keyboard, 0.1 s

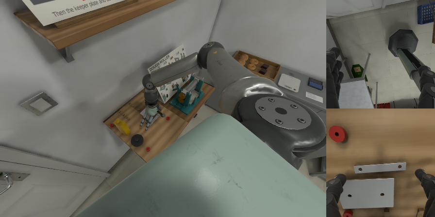R -63 708 401, 0 100 0, -60 0 -80, 119, tips 0 -69 145, 23 103 129, 0 67 147, -23 102 130. L -521 189 -151, 2 100 1, 81 -2 59, 126, tips 0 76 145, 23 -74 147, 0 -74 147, -23 -74 147. Base. Head -36 56. Camera 767, 0 83 55, 100 0 0

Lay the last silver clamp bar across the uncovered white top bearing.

R> f10
